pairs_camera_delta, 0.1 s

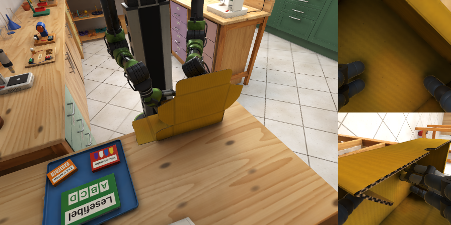R 23 -32 852, 82 30 49, 50 -79 -34, 70, tips 0 -44 145, 12 43 147, -12 43 146. L 165 6 864, 3 72 69, 81 38 -44, 69, tips 0 43 146, 12 -43 147, -12 -42 146. Base. Camera 1407, -5 -72 -69

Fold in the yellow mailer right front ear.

R: position x=+12 y=-19 z=+22 rotation rx=-1.0 ry=-1.1 rz=-1.6 grip=-1 thumb thumb_x=+0 thumb_y=+1 thumb_z=+0 index index_x=+0 index_y=+0 index_z=+0 middle middle_x=+0 middle_y=+0 middle_z=+0 | L: position x=+0 y=+6 z=+7 rotation rx=+1.4 ry=-1.0 rz=+1.4 grip=+4 thumb thumb_x=+0 thumb_y=+3 thumb_z=+1 index index_x=+0 index_y=-1 index_z=+0 middle middle_x=+0 middle_y=-1 middle_z=+0 | base forward=+0 left=+0 turn_left=+0.0
